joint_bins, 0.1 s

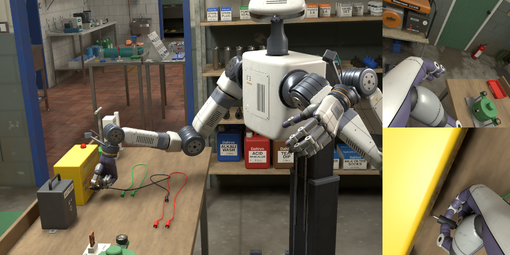R joints 31 14 -5 78 18 -90 133, 668 -274 51, 62 49 -61, -31 -56 -77, 1, tips 18 36 106, 18 57 109, 6 46 62, -10 44 56, -22 42 51. L joints -33 48 90 136 79 -87 85, 327 491 426, 73 -44 -52, -46 -88 11, 96, tips 15 12 123, 21 -106 124, 4 -106 125, -13 -107 122, -28 -104 102. Torso joints 788. Base. Camera 949 1422 782, -36 -89 -29, -92 38 -4

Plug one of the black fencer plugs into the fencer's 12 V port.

127 128 128 129 128 128 128 2 127 125 131 127 130 131 128 128 127 128 128 127 128 129 127 128 128 128 128 128 128 128 255 128 128 128 128 128 128 128 128 128 128 128 128 128 128 128 128 128 128 128
